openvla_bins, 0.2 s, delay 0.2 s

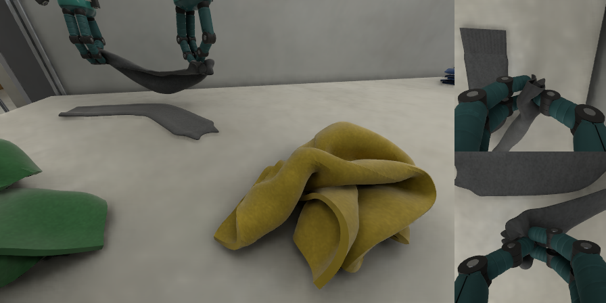R -64 -206 364, 2 84 54, -70 -38 61, 0, tips 0 -5 141, 12 6 144, -12 6 144. L -338 -243 424, 0 85 53, -18 -52 83, 0, tips 0 6 141, 12 -7 144, -12 -7 144. Base. Head 0 32. Camera 932, 0 -85 -53

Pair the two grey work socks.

126 135 127 128 127 129 1 128 128 128 128 128 128 128 128 128 126 136 127 128 128 128 0 128 128 128 128 128 128 128 128 128 128 128 128 128 128
